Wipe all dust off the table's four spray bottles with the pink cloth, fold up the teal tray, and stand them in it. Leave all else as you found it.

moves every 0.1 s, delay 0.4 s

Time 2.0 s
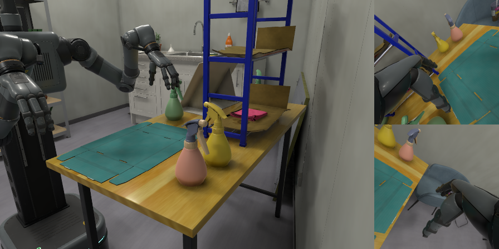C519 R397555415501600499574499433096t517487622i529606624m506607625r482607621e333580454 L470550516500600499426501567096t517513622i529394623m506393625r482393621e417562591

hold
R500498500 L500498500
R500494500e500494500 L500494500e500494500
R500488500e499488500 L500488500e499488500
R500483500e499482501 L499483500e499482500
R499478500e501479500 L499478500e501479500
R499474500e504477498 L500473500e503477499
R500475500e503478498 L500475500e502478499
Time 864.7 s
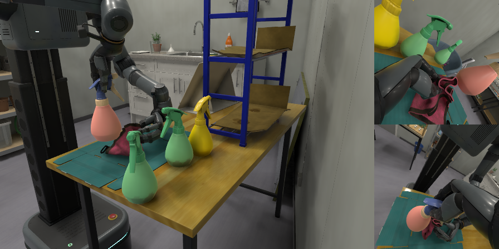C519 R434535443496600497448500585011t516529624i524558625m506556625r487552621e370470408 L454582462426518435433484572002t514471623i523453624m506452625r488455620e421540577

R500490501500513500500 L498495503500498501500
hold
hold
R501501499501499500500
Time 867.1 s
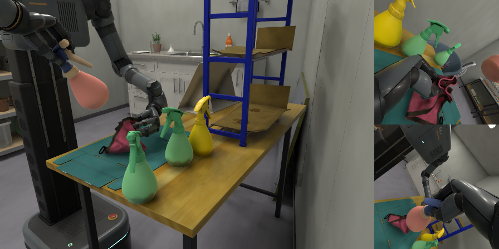C519 R417513424534583544496455589011t516529624i524558625m506556625r487552621e322465401 L451577464430517431429483568002t514471623i523453624m506451625r488455620e416540583

R518547529488514517500 L497492499477503469500t505472489i499517491m500510494e495504481
R518557529487514516500 L497492499477503469500t505469487i498519490m500511494r500501499e508501485
R518562528486514515500 L498493499478502469500t505466485i498521489m500512493r500501499e514500487
R514556524488511512500 L498493499477502469500r500501500e518499486
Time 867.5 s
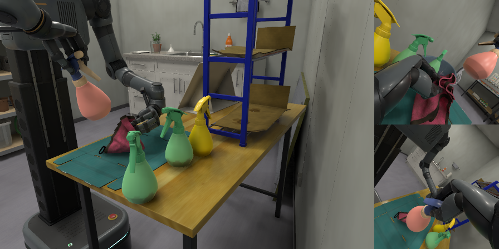C519 R422522432520594529517467593011t516529624i524558625m506556625r487552621e326465400 L450575464435523427432524569002t515470623i524452624m506452625r488455620e410542579

R509544517491508508500 L498493499477503469500e519498483
R505528508495505503500 L497493499478503469500e522496484
R501516503 L497493499479503470500e521495484
R499509500 L498495499482502475500e516496485
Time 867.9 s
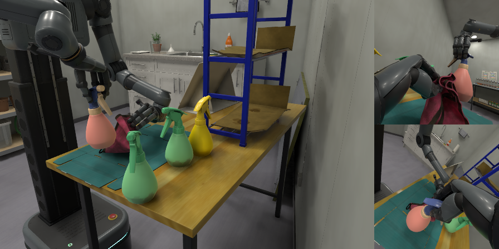C519 R429547443500600509541492591011t516529624i524558625m506556625r487552621e339469400 L449572463444526421457572554001t516469623i524451624m506452625r488457618e411543572

R499507500 L497497498487502482500
R500505500 L495500493493501490500t503470488i498521490m500510494
R500504500 L493502487t502474490i498519491m500509495r500499500
R499503500 L491503484t501481493i499515493m500507496r500498501
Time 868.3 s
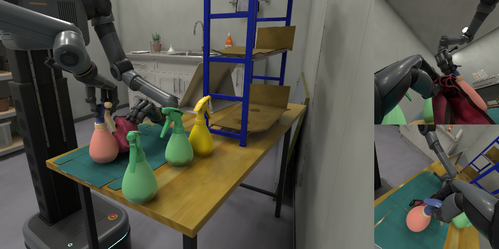C519 R430558446495600503546499589011t516529624i524558625m506556625r487552621e347473400 L449568462453522414501597524001t518469623i524450625m506452625r488457619e421542564

R499503500 L490504483t500486496i499512495m500505497
L491504483i499512495r500498501
L492504484
L494504488
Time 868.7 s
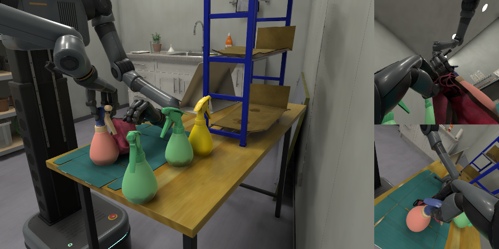C519 R431560446496600503546499589011t516529624i524558625m506556625r487552621e347474401 L446569458455520413509598518001t518469623i524450625m506452625r488456619e422541558

L495502491
L497501495
hold
hold
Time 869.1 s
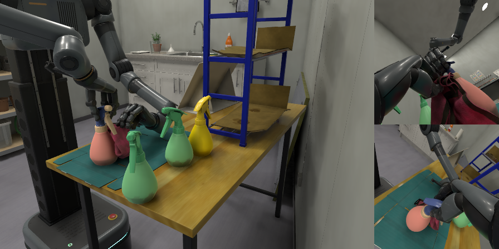C519 R431560446496600503546499589011t516529624i524558625m506556625r487552621e347474401 L443570451454520413509598518002t518470623i524450625m506452625r488455620e422541554

hold
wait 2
L505499496
L513498492
L517498489t501484495m500506497
